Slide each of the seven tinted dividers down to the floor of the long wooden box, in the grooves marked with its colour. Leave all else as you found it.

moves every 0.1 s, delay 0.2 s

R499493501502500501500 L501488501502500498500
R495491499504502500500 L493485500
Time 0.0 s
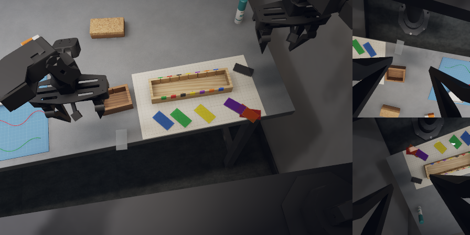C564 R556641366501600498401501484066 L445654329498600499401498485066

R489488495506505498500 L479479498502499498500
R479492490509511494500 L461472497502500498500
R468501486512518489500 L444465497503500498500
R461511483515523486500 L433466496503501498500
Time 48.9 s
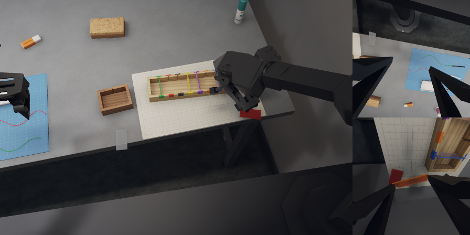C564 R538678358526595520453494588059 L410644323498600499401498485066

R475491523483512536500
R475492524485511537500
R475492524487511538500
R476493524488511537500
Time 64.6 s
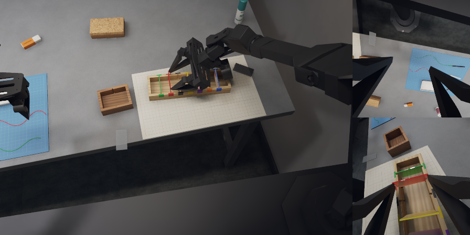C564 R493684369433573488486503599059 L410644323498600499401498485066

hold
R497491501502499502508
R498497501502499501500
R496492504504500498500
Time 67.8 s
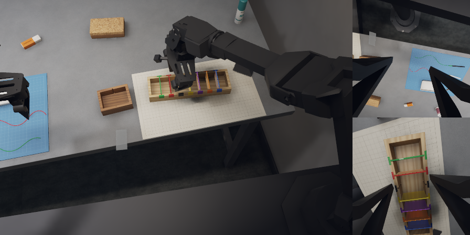C564 R497682370492600501469497595066 L410644323498600499401498485066

R526486515497446505500
R525489513496446506500
R524492514496446508500
R524492514495446509500
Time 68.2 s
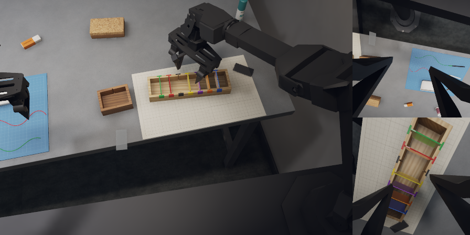C564 R507679374494599492420500561066 L410644323498600499401498485066

R524492514495446511500
R524491513495447513500
R524492513496448516500
R524492513496448518500
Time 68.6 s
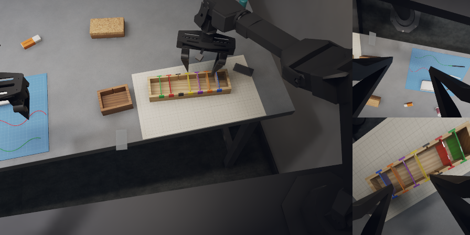C564 R515680376495598480400495500066 L410644323498600499401498485066

R524493513496448519500
R524494513496448521500
R524495512497449523500
R524495511497450525500
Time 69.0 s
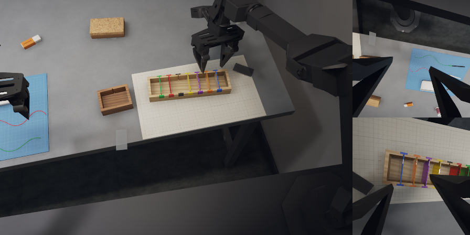C564 R524680379493595470421476444066 L410644323498600499401498485066

R524495512498451526500
R525496513499451528500
R524496513500452530500
R524496513500453531500
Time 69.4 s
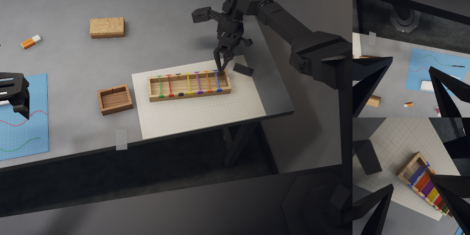C564 R532681381490591459476458413066 L410644323498600499401498485066

R524496513501454533500
R525497513502454534500
R525498513503456535500
R525499513503459535500
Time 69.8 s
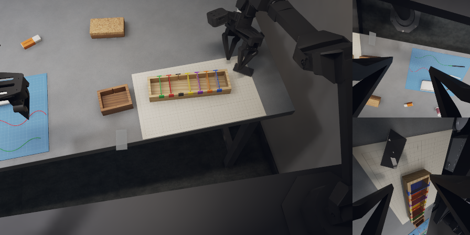C564 R540682384485585450540459418066 L410644323498600499401498485066

R522501511503466531500
R519502510503474525500
R512501508503484516500
R506499506
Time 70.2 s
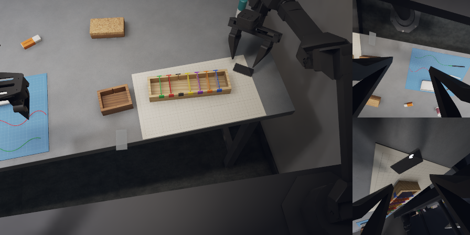C564 R548684386479579442585485450066 L410644323498600499401498485066

hold
hold
hold
R496499504501502502500
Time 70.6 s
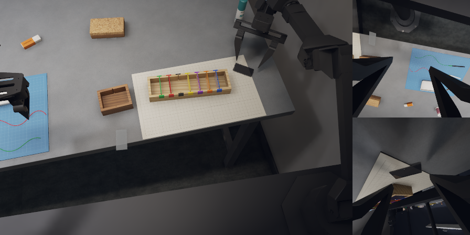C564 R551687387477576439592497462066 L410644323498600499401498485066

R494505503501503502500
R494509503
R497509503501501501500
R499507502501500501500
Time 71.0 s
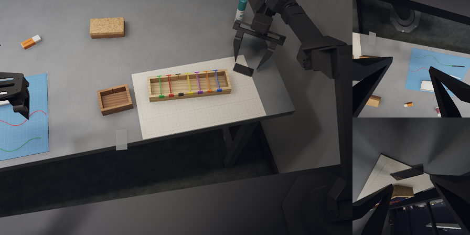C564 R550689387476576439592498460066 L410644323498600499401498485066

R499504502
hold
hold
R498497503
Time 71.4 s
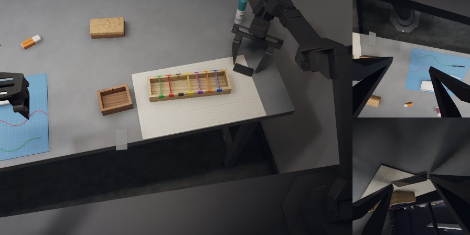C564 R550692387475575439592498460066 L410644323498600499401498485066

R498497503502500501485
hold
hold
R499497503
hold
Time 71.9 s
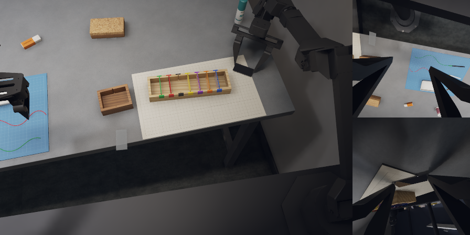C564 R550692387475576439592498460059 L410644323498600499401498485066

hold
R498486505503500501500
R497475507504501501500
R494465504504503500500
R490457501504507498500
R482451497503520492500
R474452493499533485500
R468456491495544481500
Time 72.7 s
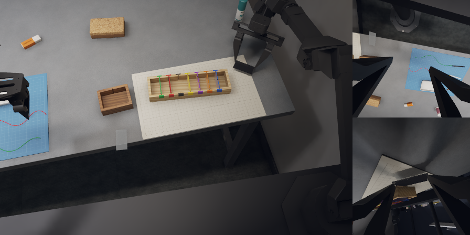C564 R549688387474576440589496455059 L410644323498600499401498485066

R466461491492548480500
R467467491489551481500
R469471492487551482500
R470474493485552483500
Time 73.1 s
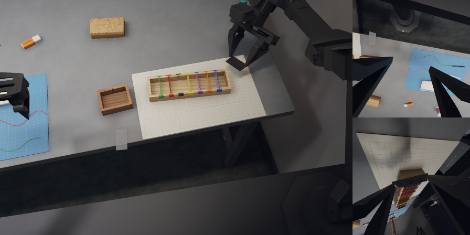C564 R540679384465578448554471421059 L410644323498600499401498485066

R471475493483551483500
R471477492481551484500
R470479491480551485500
R470480491478551486500
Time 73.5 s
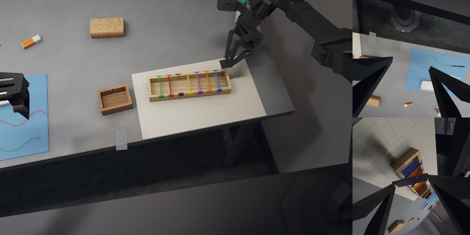C564 R532676381454577455492446416059 L410644323498600499401498485066

R471481492477550487500
R471481493476550487500
R472482493475550488500
R472483493473549489500
